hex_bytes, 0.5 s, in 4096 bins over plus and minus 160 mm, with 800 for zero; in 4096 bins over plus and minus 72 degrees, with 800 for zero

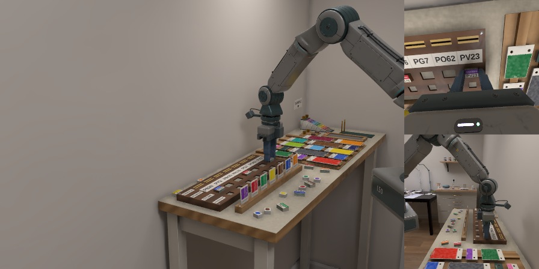R 232 476 1490, 0 100 0, 58 0 82, 33. Base. Camera 491, -1 25 97, 100 2 0

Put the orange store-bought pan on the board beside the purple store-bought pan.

7C180B7777FF80283099D800800800
